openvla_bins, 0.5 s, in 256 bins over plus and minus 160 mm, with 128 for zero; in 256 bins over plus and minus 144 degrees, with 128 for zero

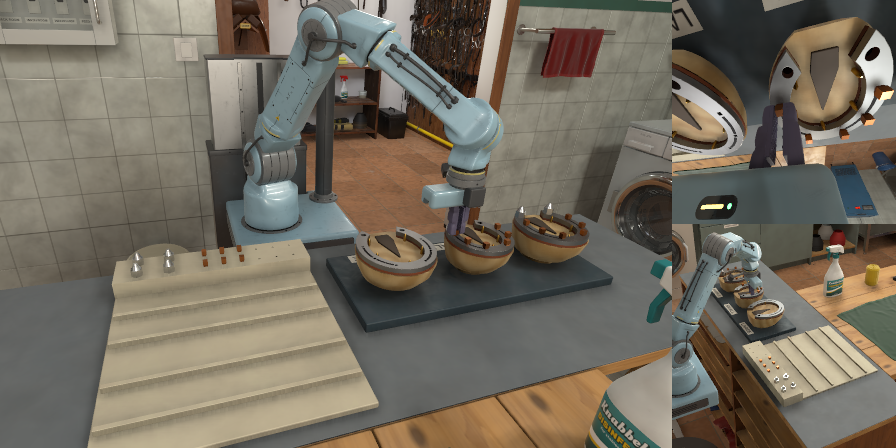R 235 6 853, -2 90 43, 95 -12 30, 8. Base. Camera 486, 3 -90 -44

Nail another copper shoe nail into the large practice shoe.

128 128 128 128 128 128 81 128 128 128
